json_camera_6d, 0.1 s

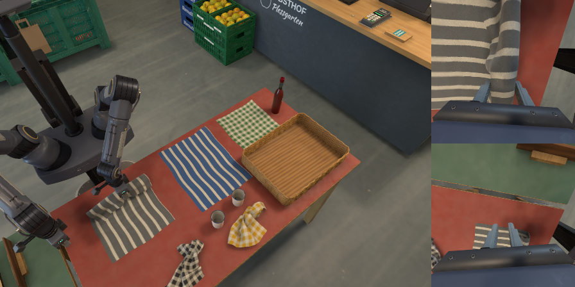R -553 358 1041, 1 59 81, -80 -48 36, 22. L -418 219 1283, -4 54 84, -62 -68 40, 51. Base. Camera 1216, -1 -59 -80
{"right": {"position": [-0.553, 0.358, 1.041], "rotation": [-0.602, 0.648, -0.467, -0.798, -0.483, 0.360], "gripper": 0.022}, "left": {"position": [-0.418, 0.219, 1.283], "rotation": [-0.787, 0.503, -0.358, -0.616, -0.677, 0.403], "gripper": 0.051}, "base": [0.000, 0.000, 0.000]}

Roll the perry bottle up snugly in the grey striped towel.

{"right": {"position": [-0.553, 0.358, 1.041], "rotation": [-0.602, 0.648, -0.467, -0.798, -0.483, 0.361], "gripper": 0.022}, "left": {"position": [-0.418, 0.218, 1.282], "rotation": [-0.787, 0.504, -0.357, -0.615, -0.683, 0.394], "gripper": 0.041}, "base": [0.000, 0.000, 0.000]}
